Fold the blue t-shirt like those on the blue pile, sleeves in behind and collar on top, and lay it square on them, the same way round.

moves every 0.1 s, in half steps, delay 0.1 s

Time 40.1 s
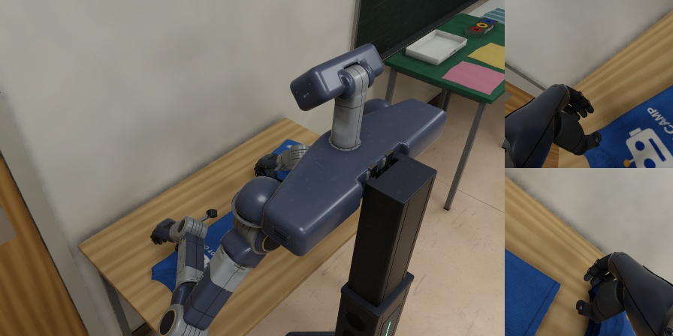C540 R505781568488598513431483570036t515522624i521572625m504572625r488572622l472574609e609732545 L428781495487598513569518430036t515478624i521428626m504428625r487427622l472425609e454735390

Le555546510
Le558544513
Le557542518
R499500496500498500500t500497500i500503500m500503500r500504500l500503500 L504500499500502500500t500503500i500497500m500497500r500497500l500497500e548532516
R492496492500492500500 L512498497498508501500e523512502
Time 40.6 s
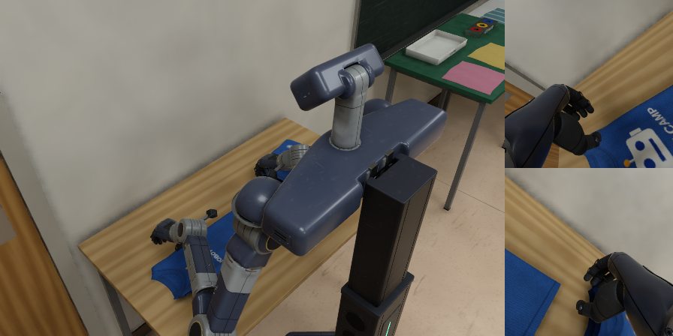C540 R505781568488598513431483570036t515522624i521572625m504572625r488572622l472574609e609732545 L428781495487598513569518430036t515478624i521428626m504428625r487427622l472425609e469747393

R486494487499488498500t500497500l500503500 L519494495498512501500
R483494482499484498500m500501500 L525494493498516501500
R480492480501482498500 L527494493498520501500
R478492481501480498500 L529492494498522499500
R476492480499478498500 L530492496498522499500
